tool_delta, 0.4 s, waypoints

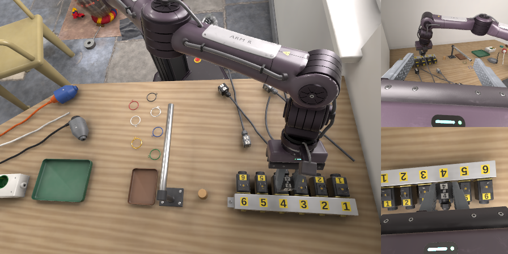R 157 580 86, -3 87 -50, -100 0 6, 27. L 273 330 590, -50 7 -86, -87 -1 50, 110. Camera 693, -13 91 39, 99 14 0

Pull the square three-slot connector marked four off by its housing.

R497504499501499499473 L500500500500500500500
